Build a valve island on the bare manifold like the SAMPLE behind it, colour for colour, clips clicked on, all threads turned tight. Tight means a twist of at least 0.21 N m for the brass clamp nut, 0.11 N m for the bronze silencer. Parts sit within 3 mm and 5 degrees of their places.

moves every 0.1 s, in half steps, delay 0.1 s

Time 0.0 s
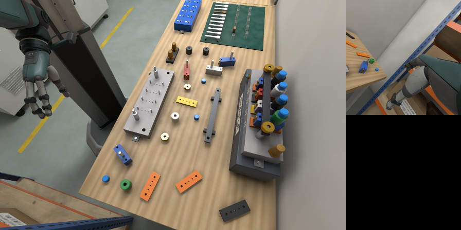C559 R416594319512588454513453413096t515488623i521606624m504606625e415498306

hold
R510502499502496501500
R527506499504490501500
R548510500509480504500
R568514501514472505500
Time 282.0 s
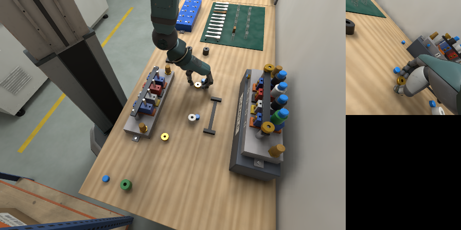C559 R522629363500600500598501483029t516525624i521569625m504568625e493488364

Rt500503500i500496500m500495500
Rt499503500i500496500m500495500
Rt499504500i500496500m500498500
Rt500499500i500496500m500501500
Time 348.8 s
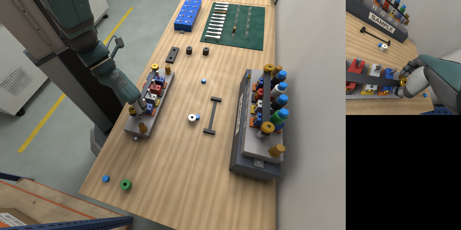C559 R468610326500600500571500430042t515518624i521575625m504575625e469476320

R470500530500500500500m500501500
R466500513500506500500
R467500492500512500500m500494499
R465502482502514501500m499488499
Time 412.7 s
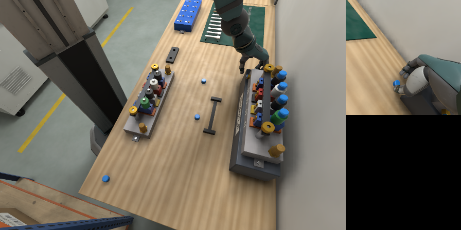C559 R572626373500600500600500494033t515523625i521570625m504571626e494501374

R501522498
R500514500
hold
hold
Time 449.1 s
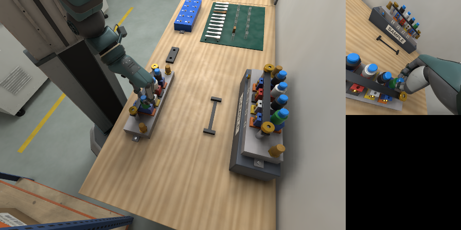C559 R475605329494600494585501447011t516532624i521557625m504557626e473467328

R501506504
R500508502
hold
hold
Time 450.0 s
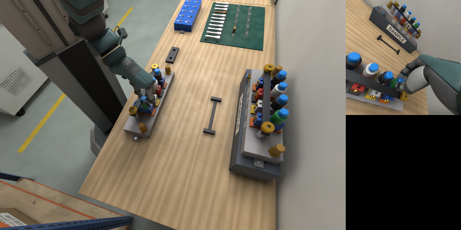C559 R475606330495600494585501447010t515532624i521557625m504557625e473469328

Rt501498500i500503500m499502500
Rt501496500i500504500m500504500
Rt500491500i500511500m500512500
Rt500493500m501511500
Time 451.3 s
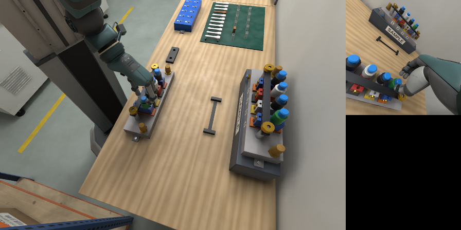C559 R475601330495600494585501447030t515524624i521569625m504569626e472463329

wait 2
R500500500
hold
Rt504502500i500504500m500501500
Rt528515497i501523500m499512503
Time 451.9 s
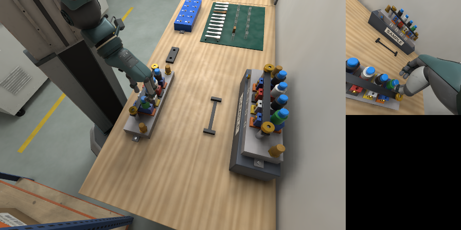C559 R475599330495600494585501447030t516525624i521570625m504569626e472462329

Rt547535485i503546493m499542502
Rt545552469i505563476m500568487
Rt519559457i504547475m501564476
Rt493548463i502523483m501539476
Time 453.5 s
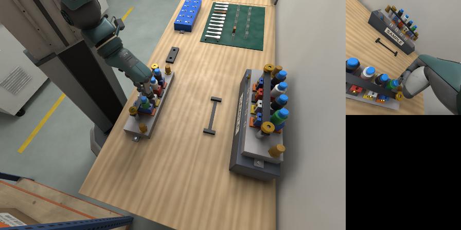C559 R475599330495600494585501447000t523546582i517548625m506543576e472462329

R494500500494510483500i500498500
R494502500489512474500i500499500
R492502500488514468500
R492502500489514466500
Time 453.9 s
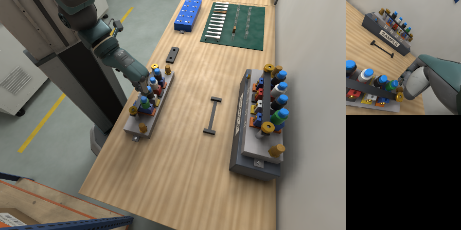C559 R475599330509599488580486442000t521544580i517547624m506544575e473472326

R492502500489514466500
R492504500490512468500
R491504498491510471500
R494504500492508477500
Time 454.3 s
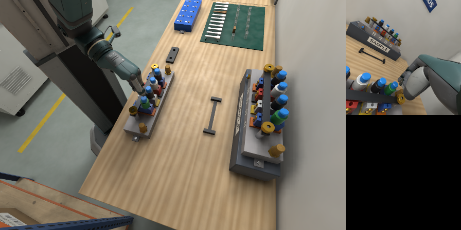C559 R474600329530593479568464436000t521544580i517548624m506544575e474489324

R498502499497504486500
R500500500499502494500
hold
hold
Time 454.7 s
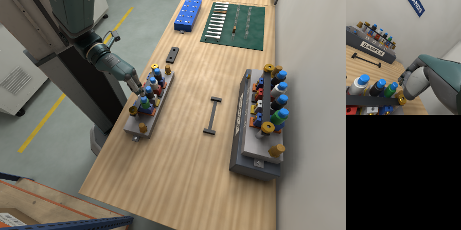C559 R474600329537590476563457435000t521544580i517548624m506544575e474493323

R500508500
R498516500
R498518500
R498516500
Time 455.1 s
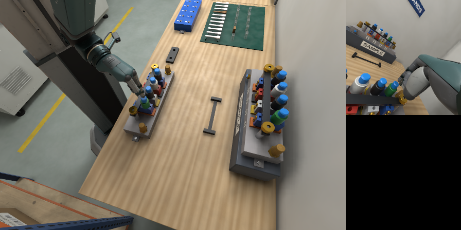C559 R474602329537590476563457435000t521544580i517548624m506544575e473496323

R498514500
R498512500
R498516500
R500518500
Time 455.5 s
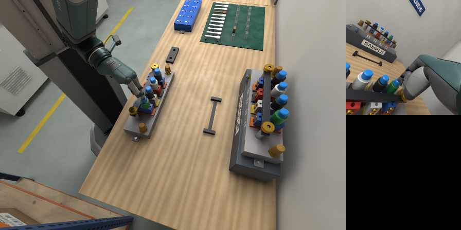C559 R473603329538589476563456436000t521544580i517550625m506544575e473498323

hold
Ri501496499
R501516498i501495498
Ri501494498
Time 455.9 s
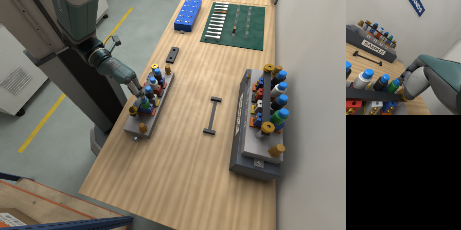C559 R473604329538589475562456436000t521544580i517551626m506544575e473499323

Ri501494498
Ri501494498
R502518500
R500522500i501493498
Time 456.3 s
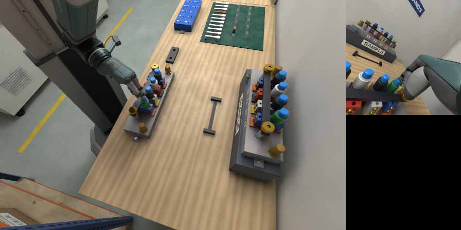C559 R473604330538589475562455436000t521544580i517552626m506544575e473499323

R500524500
hold
Ri502489496
Ri502488496
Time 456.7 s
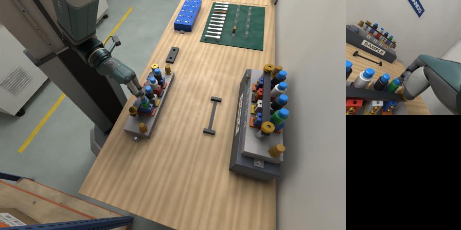C559 R473604330539589475562455436000t521544580i517552626m506544575e473500323

Ri502488496
R503512497i502487495
R505498497i502487495
R507488504503496503500i502487495
R509478520500492502500
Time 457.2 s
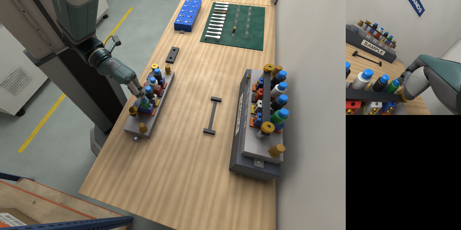C559 R474603329538589476563456436000t521544580i518544623m506544575e474497324

R511480536500488500500i500499500
R514492546500484500500i499502501
R512506538500486500500i499503501
R508514525500492500500
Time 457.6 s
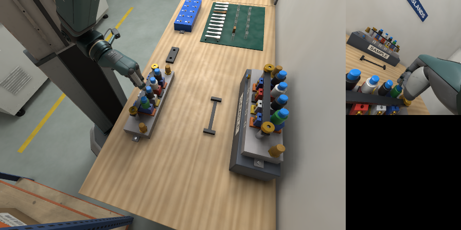C559 R476600337539590479569457442000t521543580i518543623m506544575e479497330

R503518512500496500500i500502501
R499516504i499504501
R499514502i500502501
R499516502
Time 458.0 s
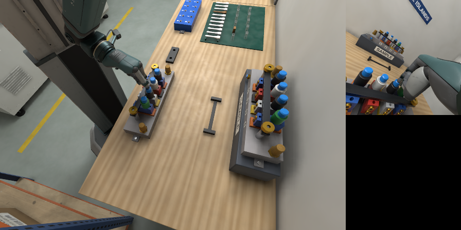C559 R476603339540589480570456444000t521543580i518546624m506544575e480500332

R498520500i500502501
R500524500i500501500
R502524500
Ri499500500
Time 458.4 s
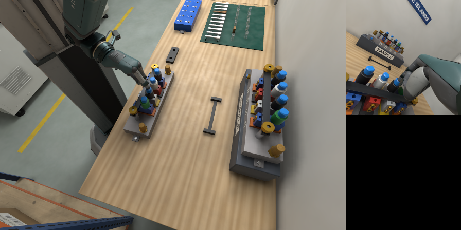C559 R476604340541589480570455444000t521544580i517550625m506544575e479501332

Ri500498500
hold
hold
R507510494i500497499
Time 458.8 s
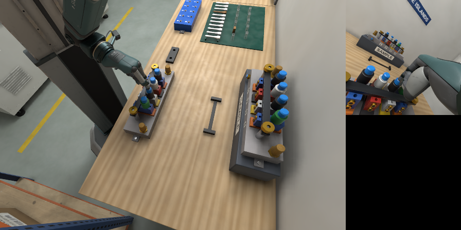C559 R476604340541589480570455444000t521544580i517552626m506544575e479502332

R509496496503500503500i500494498
R512484505503496503500i501494498
R512478522500492502500
R512482538500486500500i500501500
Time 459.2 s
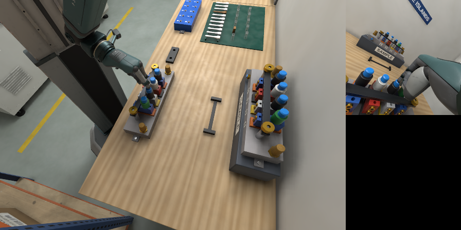C559 R478601341540590482572457446000t521544580i518546624m506544575e481497334

R514496546500482500500
R513510534500486500500
R507518519500492500500
R500516508
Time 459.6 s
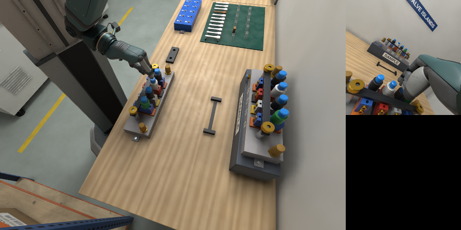C559 R480602348542590486577457453000t521544580i517548624m506544575e485499341

R499514504
R499514502
R498518500i499504501
R498520500i500498500
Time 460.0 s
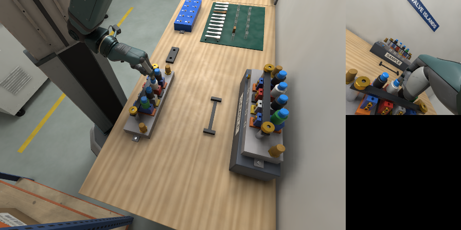C559 R479603349543589486577456453000t521544580i517551625m506544575e485501341

R500524500i501496499
R501524498
Ri501492497
Ri501491497
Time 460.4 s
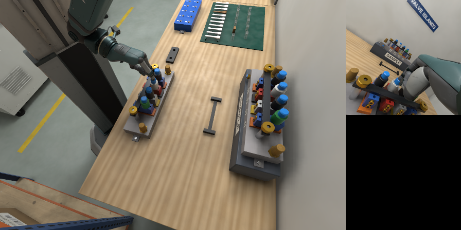C559 R479604349543589485576455454000t521544580i517554626m506544575e485503341

hold
Ri502488496
hold
R501526498
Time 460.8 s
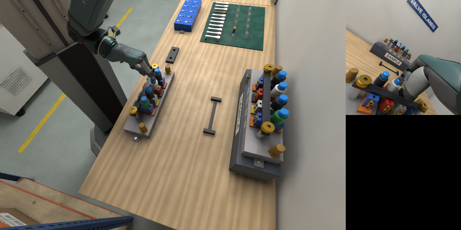C559 R479604349544589485576455454000t521544580i516553626m506544575e485503341

R501530498
Ri502488496
Ri502487495
Ri502488496
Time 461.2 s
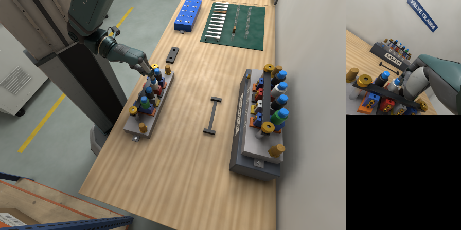C559 R479604349544588485576454454000t521544580i516553626m506544575e485504341

R503528497i502487495
R503526497
R505514497i503484494
R507502496i503483494
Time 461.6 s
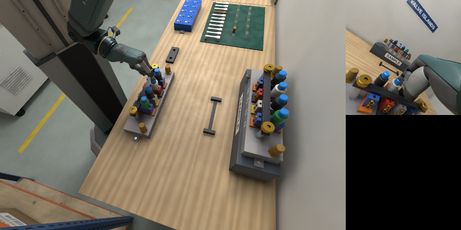C559 R479604349544589485576455454000t521544580i517551625m506544575e485503341

R509488502503498505500i503483493
R507476513501494504500
R510480531500488500500i501495498
R513494544500482500500i499505503
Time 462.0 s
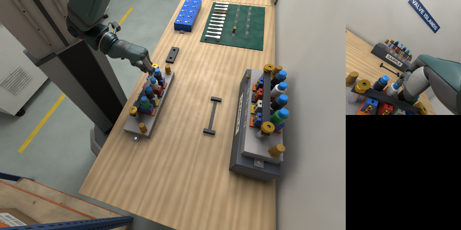C559 R481600353543590488580456458000t521543580i520539621m506544575e487498344

R513506542500484500500i498506503
R510512531500488500500
R504516516i499504501
R500516506
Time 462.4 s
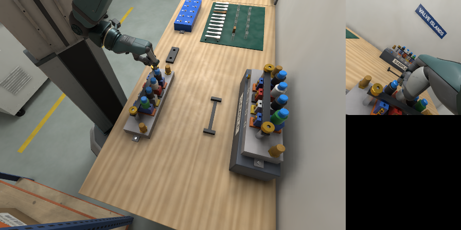C559 R483603359544590492583457464000t521544580i518545623m506544575e489500352

R498516500
R498516500i499502501
R500520500i499503501
R500524500i500501500
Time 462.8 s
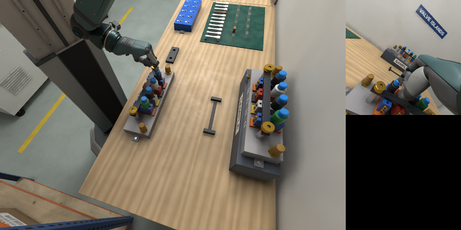C559 R482604359544589491582456464000t521544580i517550625m506544575e489502352

R500526498i500498499
R500530498
Ri500497499
hold
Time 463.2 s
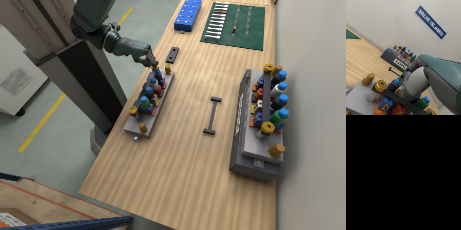C559 R482604359545589491582455464000t521544580i517551625m506544575e489504352

Ri501495499
Ri501494498
R505526497
R509514496i501493498
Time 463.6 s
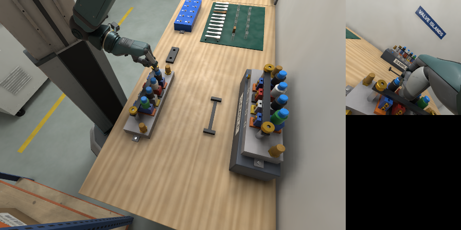C559 R481604359546589491582454464000t521544580i516553626m506544575e489504352

R511500495i501494498
R509486496i501493498
R504476499i501494498
R502480500i500498499
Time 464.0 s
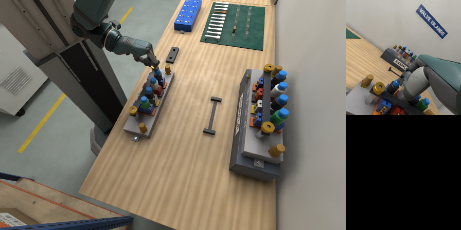C559 R483601359544590492583456464000t521544580i518545624m506544575e490499352

R500492500i500501501
hold
hold
Ri499503501
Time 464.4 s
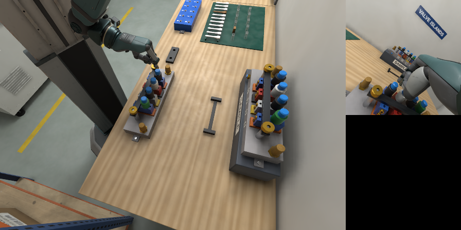C559 R483600359544590492583457464000t521544580i518546624m506544575e490498352

R500500500500500500500i500501501
R498502500
Ri500501500
Ri499501500
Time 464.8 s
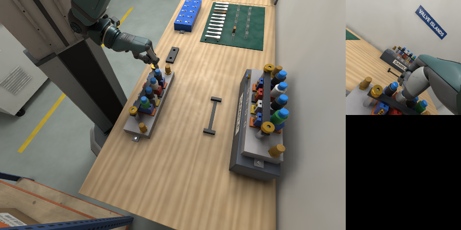C559 R483600359543590492583457464000t521544580i518546624m506544575e490498352

hold
Ri500502501
hold
Rt500501507i499510503
Rt498494527i497528505
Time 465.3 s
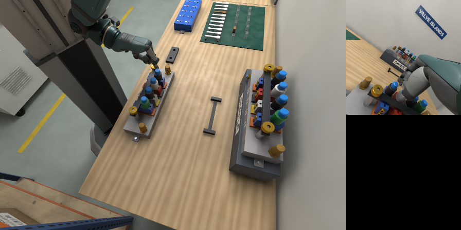C559 R483600359543590492583457464000t521544581i518547624m506544575e490498352

Rt495470542i497546502
Rt495447534i499547497
Rt496453515i500532495
Rt499472500
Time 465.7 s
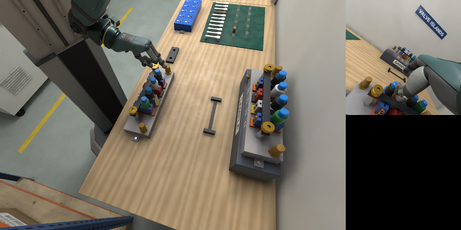C559 R483600359543590492583457464059t516498626i515601625m506544575e490498352

Rt499489497
Rt500496499
hold
hold
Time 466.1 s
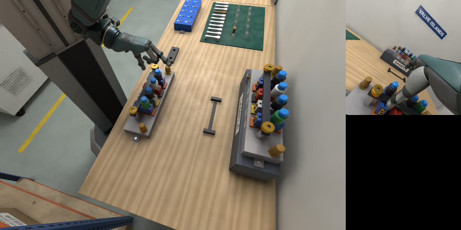C559 R483600359543590492583457464072t515488623i515606624m506544575e490498352

R500494500e500492500
R500480500e502478501
R500468500e500466500
R500466500e500466500
R500474500
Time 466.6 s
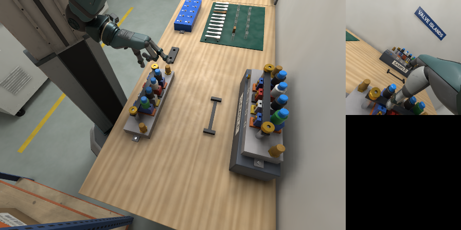C559 R483595359543590492583457464072t515488623i515606624m506544575e490492352

hold
hold
hold
hold
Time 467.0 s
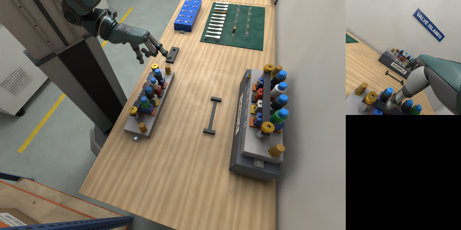C559 R483593359544590492583457464072t515488623i515606624m506544575e490491352

R499502504497496505500t500509501i500485502
R498506509492490510500t500511501i500483502
R498510515487484516500t500514501i500485501
R497512519484478518500t499512500i500489500
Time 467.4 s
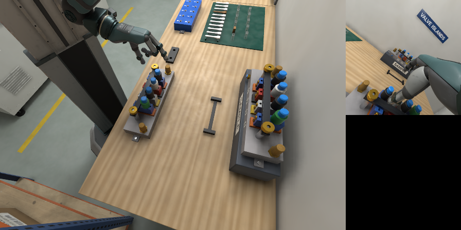C559 R482595361537592489589461474049t515501625i515588626m506544575e490489354

R497512521482476519500t499512500i500489500
R497512521483474521500t500512500i500489500
R497514521483474521500t500511500i500490500
R498514523482474519500t500510500i500495500
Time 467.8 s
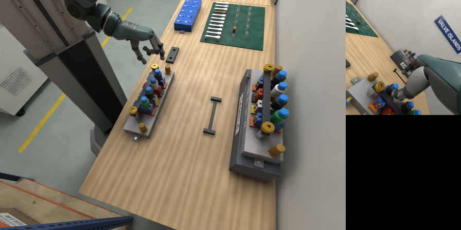C559 R481598365526595482596473496028t515516625i515575626m506544574e492485360

R495514522482472519500t501502499i501494499m500500499
R497512521482472519500t501516497i502480495m500500497
R497512521482472519500t500503499i500495499m501500500
R497514521484472517500t501517497i501487497m500500499
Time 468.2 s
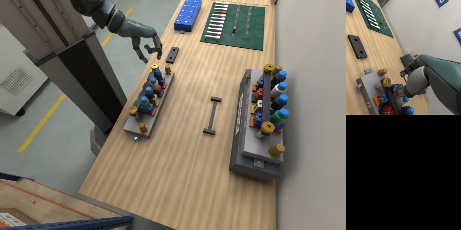C559 R480601369518595474597487518013t515525623i516563623m507543573e493481366

R497514521484472517500t500495501i499511502m500500502
R495512520485474516500i499510502
R496508516488480511500t499491502
R499506511494486508500
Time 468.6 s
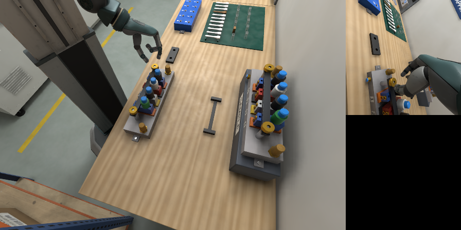C559 R479603373514593467594498535021t515522624i515572625m506543574e494478372

R500504506497492505500
hold
hold
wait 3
R500500498500500500500
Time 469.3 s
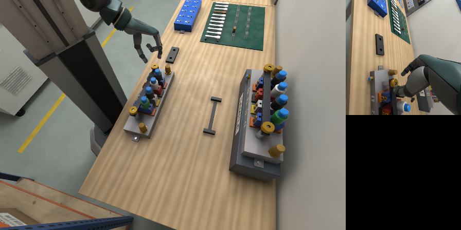C559 R479603373513593467593500537022t515521625i515572625m506543574e494478374

hold
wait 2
R501508496500502500500
R502518493
R504524491500504500500
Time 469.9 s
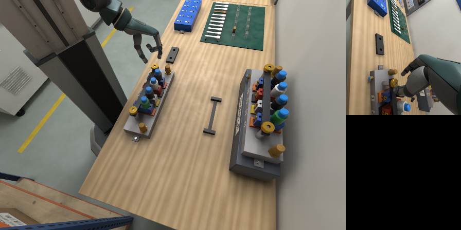C559 R479605372513593466593500537022t515521625i515572625m506543574e494479373

R504526491500504500500
R502524491500504500500
R502520493
R501512496500502500500
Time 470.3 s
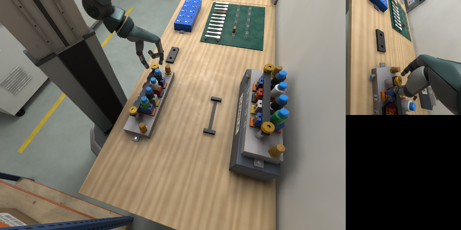C559 R480610371512593466594500534022t515521625i515572625m506543574e494484371

R501504498
hold
hold
Rt500507500i500495500
hold
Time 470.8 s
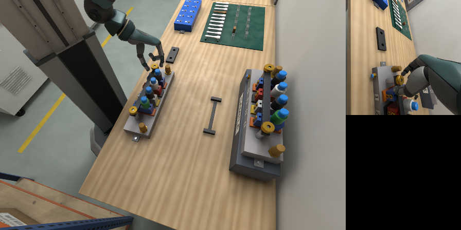C559 R480611370512593466594500534020t515522625i515571625m506543574e494484370

Rt500506500i500495500
Rt500505500i500495500
Rt500500499i500499500
Rt501511497i502488497m500500498
Rt502523492i503477492m500500497
Rt503531488i505469487m500500497
Ri505471487m500500497
